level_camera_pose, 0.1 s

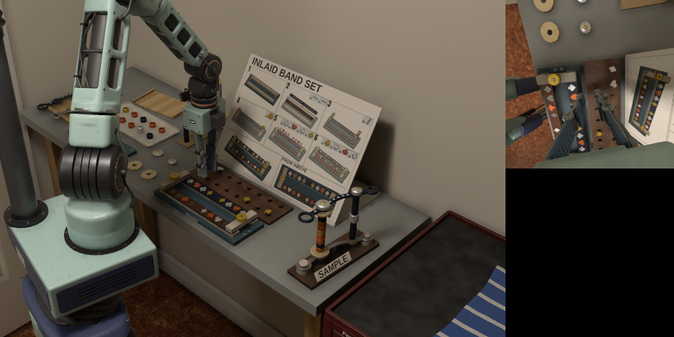R -117 1030 1529, 0 100 -1, 57 1 82, 24. Base. Camera 1093, 0 56 83, 100 0 0
R471758632500600499557501582024 B500500500

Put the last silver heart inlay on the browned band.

R476758642500600500560499580024
